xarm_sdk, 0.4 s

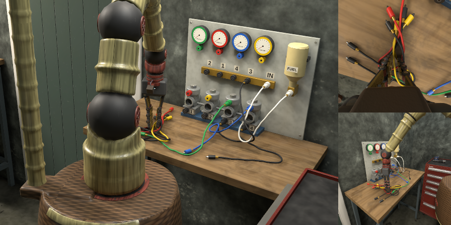R 606 17 37, -1 0 -100, 5 -100 0, 16. Base. Camera -915 -298 746, 91 15 -39, 18 -98 3
arm.set_servo_cartesian([605.7, 16.6, 36.8, 179.8, 0.5, 2.6])
arm.set_gripper_position(104)
base.move(0.0, 0.0, 0.0)

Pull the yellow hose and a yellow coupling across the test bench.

arm.set_servo_cartesian([604.5, 16.7, 34.3, 179.8, 0.3, 2.6])
arm.set_gripper_position(1)
base.move(-0.1, 0.1, 0.0)
